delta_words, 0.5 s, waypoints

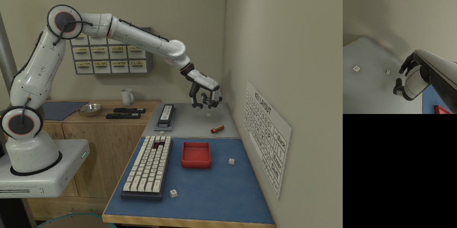R 144 362 948, 0 100 -2, 99 0 -10, 8, tips 24 46 155, 26 88 157, 8 62 105, -14 57 94, -30 56 85. Base. Camera 412, -1 37 93, 100 4 0

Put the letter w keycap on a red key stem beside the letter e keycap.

R right 26 down 12 away 33 tipaway 1 ccw 12 tipright 1 open 1t500500500i500500500m500501499r500500500l500500500 B500500500
